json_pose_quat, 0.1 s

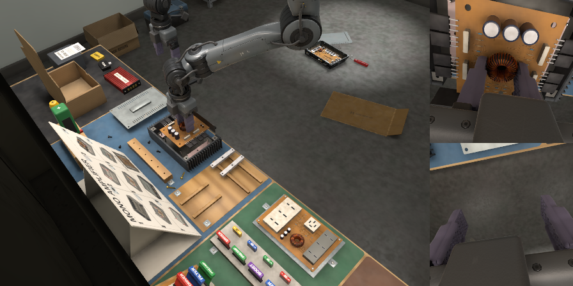R 109 -220 172, 0 0 -100, 0 -100 0, 94. L 233 20 81, 0 0 -100, 0 -100 0, 36. Base. Camera 645 706 868, -40 -53 -75, -74 66 -7
{"right": {"position": [0.109, -0.220, 0.172], "rotation": [0.002, 1.000, 0.000, 0.002], "gripper": 0.094}, "left": {"position": [0.233, 0.020, 0.081], "rotation": [0.002, -1.000, 0.000, -0.002], "gripper": 0.036}, "base": [0.000, 0.000, 0.000]}

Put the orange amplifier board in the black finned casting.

{"right": {"position": [0.110, -0.220, 0.172]}, "left": {"position": [0.236, 0.019, 0.074], "gripper": 0.026}}
